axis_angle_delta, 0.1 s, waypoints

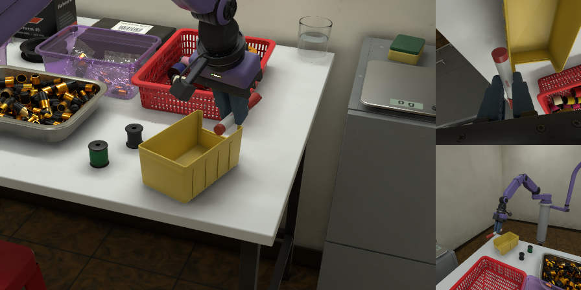R 633 264 125, 32 22 -92, -52 85 2, 16. Camera 212 -437 567, 42 74 -53, 88 -47 3

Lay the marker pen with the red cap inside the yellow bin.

position: -5.3 1.2 -1.0; rotation: -0.15 0.02 -0.99 2.1; gripper: 0.0
